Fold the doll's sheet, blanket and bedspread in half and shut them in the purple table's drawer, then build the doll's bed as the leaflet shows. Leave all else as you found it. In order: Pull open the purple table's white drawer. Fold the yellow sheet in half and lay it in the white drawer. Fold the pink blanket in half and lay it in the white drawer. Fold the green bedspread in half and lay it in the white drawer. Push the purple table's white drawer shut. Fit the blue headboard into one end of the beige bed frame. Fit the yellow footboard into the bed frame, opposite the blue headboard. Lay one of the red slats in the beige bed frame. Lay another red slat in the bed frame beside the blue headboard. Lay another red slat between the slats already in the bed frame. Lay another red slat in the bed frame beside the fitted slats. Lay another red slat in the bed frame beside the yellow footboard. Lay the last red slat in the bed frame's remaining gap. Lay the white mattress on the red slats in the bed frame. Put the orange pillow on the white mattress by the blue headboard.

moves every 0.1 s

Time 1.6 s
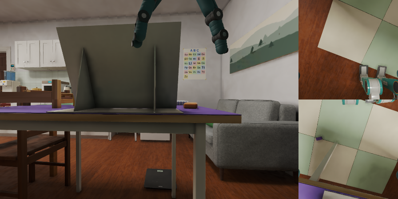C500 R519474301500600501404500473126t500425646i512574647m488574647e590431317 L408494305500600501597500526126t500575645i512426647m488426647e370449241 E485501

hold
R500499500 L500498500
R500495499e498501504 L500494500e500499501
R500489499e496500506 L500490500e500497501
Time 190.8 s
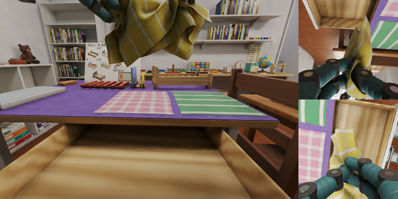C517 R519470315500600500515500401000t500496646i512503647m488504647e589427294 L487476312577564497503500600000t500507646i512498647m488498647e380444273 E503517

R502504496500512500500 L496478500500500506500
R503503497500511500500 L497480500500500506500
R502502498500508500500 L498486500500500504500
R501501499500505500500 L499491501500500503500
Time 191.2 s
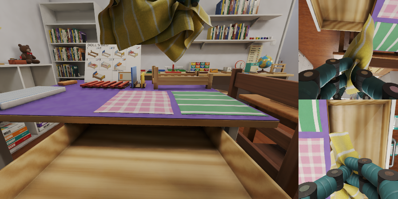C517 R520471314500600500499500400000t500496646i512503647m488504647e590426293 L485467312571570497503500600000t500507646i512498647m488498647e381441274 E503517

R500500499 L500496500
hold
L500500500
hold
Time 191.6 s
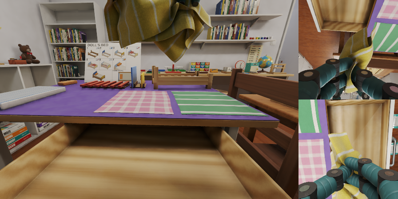C517 R520471314500600500497500400000t500496646i512503647m488504647e591426293 L485466312570571497503500600000t500507646i512498647m488498647e382440274 E503517

hold
Rt500527483i500478488m500480489
Rt500514490i500490493m500491494
Rt500491498i500511498m500511499
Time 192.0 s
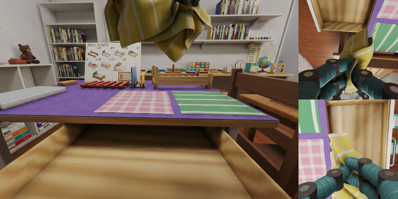C517 R520471314500600500497500400000t500496646i512504647m488504647e591426293 L485466312570571497503501600000t500507646i512498647m488498647e382440274 E503517

Rt500479500i500518499m500519500
Rt500474501i500523501m500524501
Ri500520501m500519501
Rt500491500i500511500m500510500
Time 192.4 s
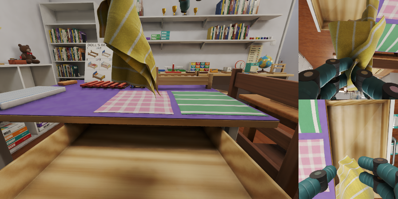C517 R520471314500600500497500400034t500473646i512524647m488525647e591426293 L485466312570571497503501600000t500507646i512498647m488498647e382440274 E503517

hold
Ri500501500
hold
hold
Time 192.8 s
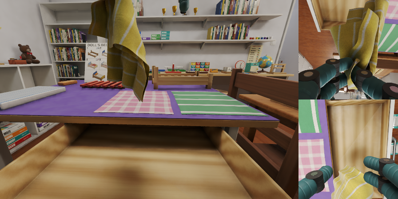C517 R520471314500600500497500400041t500471645i512528646m488528647e590426293 L485466312570571497503501600000t500507646i512498647m488498647e382440274 E503517

hold
R504501500500500501500 L500497500
R511501499500501503500 L500494500
R522501498500501507500 L502489500501501500500
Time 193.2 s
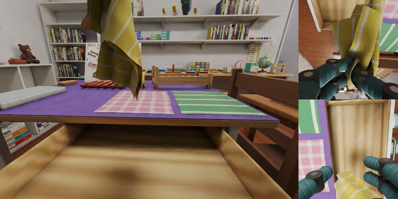C517 R522471313498600500497500400041t500471645i512528646m488528646e593427292 L485465312570571497503501600000t500507646i512498647m488498647e382440274 E503517

R530502497501500510500 L503485500
R532504497501500512500e545513477 L503483499
R529505496500500513500e544513473 L502483499
R520506497500500514500 L502485500500500499500
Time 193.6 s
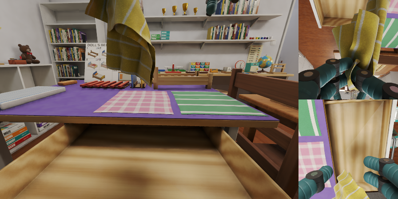C517 R534473312481598501496500400041t500471645i512528646m488528646e612432283 L486458312570571498504500600000t500507646i512498647m488498647e384438276 E503517

R511508499500500514500 L503487500
R504509499500500514500 L504488500
R502510499501500513500 L504488500
R501512499501500513500 L504489500e505493502
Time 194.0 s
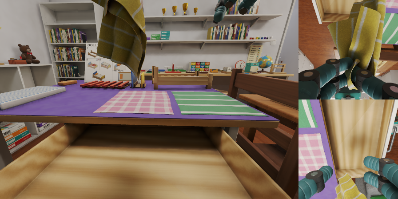C517 R537476312464593501496500400041t500471645i512528646m488528646e623438275 L487454312571570497504500600000t500507646i512498647m488498647e385436277 E503517

R501514499501500514500 L505489500
R501515499501500514500 L505490500
R501516499500500514500 L505491500
R500519499500500514500 L506491500
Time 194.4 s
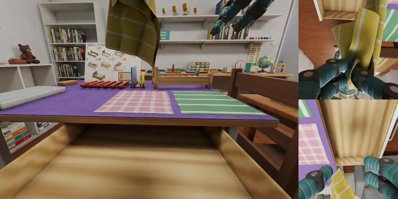C517 R537482311444583502496500400041t500471645i512528646m488528646e630444268 L490448312571570497504500600000t500507646i512498647m488498647e388434278 E503517

R499520499501500514500e512509483 L506492500
R498522499501500514500 L507493499
R497523499500500514500 L507493499
R497525500500500514500 L507495500
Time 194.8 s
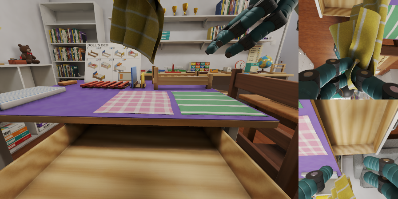C517 R535492311428569502497499400041t500471645i512528646m488528646e634450262 L492445312571570497504500600000t500507646i512498647m488498647e390432280 E503517

R496525500501500513500 L507496500
R495525500501500512500 L507497500
R495523499501501511500 L507497500
R497517500501501509500 L505499500
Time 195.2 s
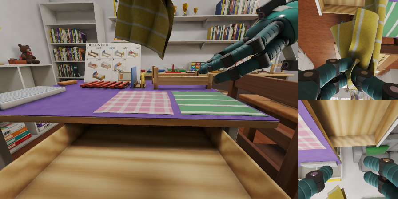C517 R533501311416555503496500400041t500471645i512528646m488528646e637457260 L495444312571571497504500600000t500507646i512498647m488498647e392431282 E503517

R498511500500500505500 L503500500
R499505500500500502500
hold
R500500500
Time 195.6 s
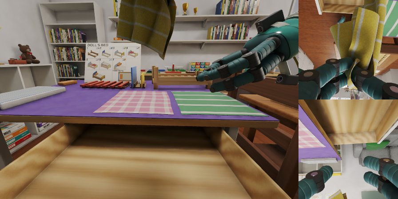C517 R532504311414550503496500400041t500471645i512528646m488528646e637460260 L496444312571570497504500600000t500507646i512498647m488498647e393431283 E503517

hold
hold
hold
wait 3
E500490
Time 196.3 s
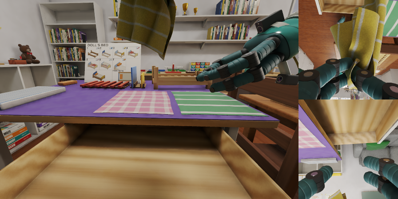C517 R532504311414550503496500400041t500471645i512528646m488528646e637460260 L496444312571570497504500600000t500507646i512498647m488498647e393431283 E503517

E500468
E500443
E500432
E500444
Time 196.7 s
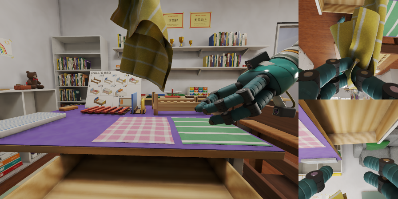C504 R532509311414550504496500400041t500471645i512528646m488528646e637465260 L496448312571570497504500600000t500507646i512498647m488498647e393436283 E503504

hold
hold
hold
hold
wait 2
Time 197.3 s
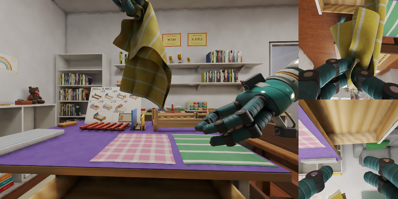C500 R532510311414550504496500400041t500471645i512528646m488528646e637466260 L496450312571570497504500600000t500507646i512498647m488498647e393437283 E503500

R500499500500500501500t500501500m500499500
R500497498500500503500t500505500i500495500m500495500e502505496
R500494495500500505500e503507493
R500490491500500509500e505509488
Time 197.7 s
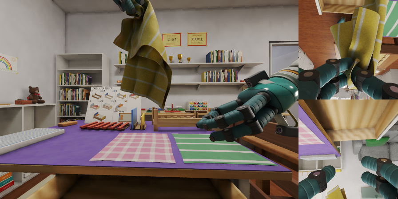C500 R532508309411546504496500400033t500475645i512525646m488524646e638467258 L496449312571570497504500600000t500507646i512498647m488498647e393437283 E503500

R500486489501500513500t500506498i500495499m500495499e506511485
R500486489501500514500t500501500i500499500m500499500e507516483
R500486489501500514500e507524482
R500486489501500515500t500498501e505534482
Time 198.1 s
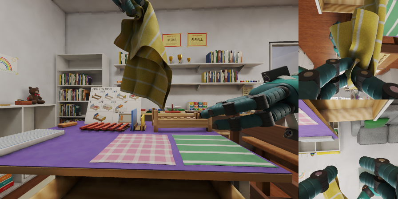C500 R532502304404527504496500400029t500477645i512523646m488522646e641474251 L496450312571570497504500600000t500507646i512498647m488498647e393437283 E503500

R500486488500500515500e503543481 L500501500
R500484488501500515500e501543480
R500485488501500515500e498543481
R500488491501500512500e496534486
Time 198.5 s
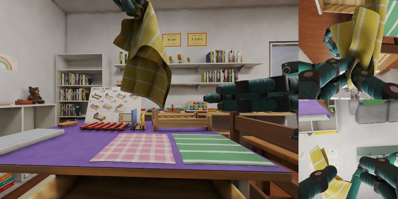C500 R532495299400506504496500400029t500476645i512523646m488523646e641492243 L496450312571570497504500600000t500507646i512498647m488498647e393437283 E503500

R500491494500500509500e496524491
R499495497500500505500e497514495
hold
hold
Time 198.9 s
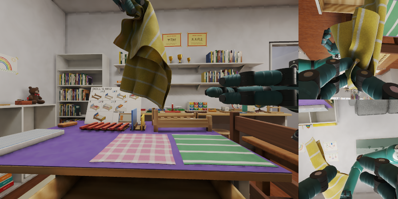C500 R532493298400500504496500400029t500476645i512523646m488523646e640498240 L496450312571570497504500600000t500507646i512498647m488498647e393437283 E503500

R500501500
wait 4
R500501501500500499500 L500500500500500502500
R500503502500500498500e499503501 L500501500500500504500
R501505503500500497500e498503503 L499502500501500507500
